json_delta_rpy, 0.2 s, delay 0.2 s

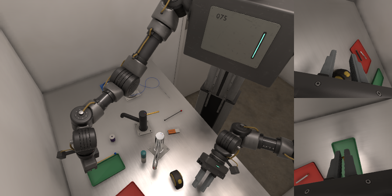R 675 -290 120, 17 -9 -98, -44 -90 0, 8. L 482 123 119, 85 -9 -53, 25 -81 54, 30. Base. Camera 777 83 928, -52 -36 -77, -57 82 0

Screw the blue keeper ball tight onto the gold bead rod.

{"right": {"position": {"x": 1.3, "y": -0.1, "z": -40.0}, "grip": 0.00}}
